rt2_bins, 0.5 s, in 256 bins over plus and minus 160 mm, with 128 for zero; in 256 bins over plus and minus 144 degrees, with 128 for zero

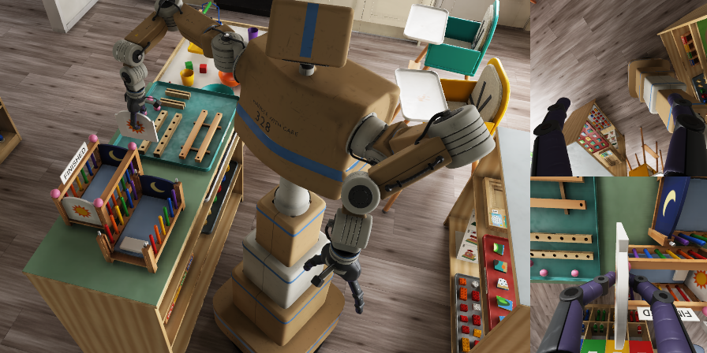R 203 -578 290, 5 -10 -99, 87 49 0, 1, tips 0 -9 145, 0 9 146. L 325 373 503, 0 0 -100, 0 -100 0, 126, tips 0 75 146, 0 -74 147. Base. Camera 800 568 1439, -49 -43 -76, -69 72 4

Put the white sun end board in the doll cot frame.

0 193 195 133 128 128 128 255 128 128 128 128 128 128 128 128 128 128 128 128 0 128 128 128 128 128 128 128 128 128
